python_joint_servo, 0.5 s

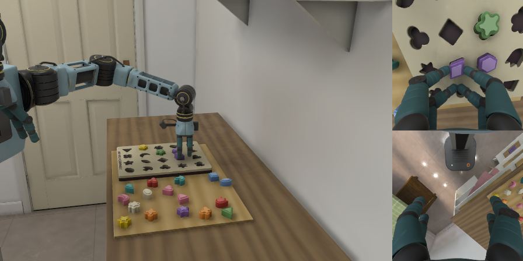R joints 120 28 -80 119 125 -97 6, 283 -37 1220, 0 0 -100, 0 100 0, 112, tips 19 -66 131, 19 66 131, -19 66 131, -19 -66 131. L joints 88 101 -103 84 -88 75 105, 317 627 951, -1 0 -100, -54 84 0, 20, tips 18 16 131, 19 -20 131, -19 -6 128, -19 6 128. Torso joints 768. Base. Camera 943 -433 1513, -45 82 -36, 88 48 2
right.servo_j([2.090, 0.488, -1.388, 2.080, 2.185, -1.695, 0.105])
right.gripper.move(0.112)
right.move_thumb(0.019, -0.066, 0.131)
right.move_index(0.019, 0.066, 0.131)
right.move_middle(-0.019, 0.066, 0.131)
right.move_ring(-0.019, -0.066, 0.131)
left.servo_j([1.538, 1.760, -1.804, 1.459, -1.535, 1.314, 1.834])
left.gripper.move(0.020)
left.move_thumb(0.018, 0.016, 0.131)
left.move_index(0.019, -0.020, 0.131)
left.move_middle(-0.019, -0.006, 0.128)
left.move_ring(-0.019, 0.006, 0.128)
torso.move(0.768)
base.move(0.000, 0.000, 0.000)

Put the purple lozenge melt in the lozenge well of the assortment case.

left.servo_j([1.529, 1.752, -1.816, 1.453, -1.529, 1.293, 1.832])
left.gripper.move(0.005)
left.move_thumb(0.018, 0.007, 0.128)
left.move_index(0.019, -0.005, 0.126)
left.move_middle(-0.019, -0.003, 0.126)
left.move_ring(-0.019, 0.003, 0.126)
